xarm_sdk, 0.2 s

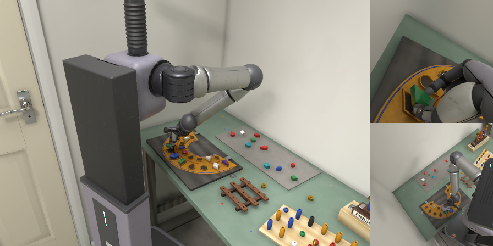R 241 27 813, -19 17 -97, 64 77 1, 7, tips 13 26 104, 13 53 105, 5 38 53, -8 36 47. Base. Camera -570 -684 1527, 69 54 -49, 62 -78 1
arm.set_servo_cartesian([240.5, 26.7, 812.8, 179.6, -14.9, 140.3])
arm.set_gripper_position(77)
arm.move_thumb(12.7, 25.5, 103.9)
arm.move_index(12.9, 53.2, 104.9)
arm.move_middle(5.2, 37.7, 53.0)
arm.move_ring(-8.3, 36.2, 46.8)
base.move(0.0, 0.0, 0.0)

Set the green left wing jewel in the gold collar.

arm.set_servo_cartesian([240.0, 27.6, 810.2, 179.7, -14.8, 140.8])
arm.set_gripper_position(0)
arm.move_thumb(13.6, 36.7, 100.6)
arm.move_index(14.5, 42.5, 101.7)
arm.move_middle(5.2, 37.2, 53.7)
arm.move_ring(-8.2, 35.8, 47.2)
base.move(-0.1, 0.1, 0.0)
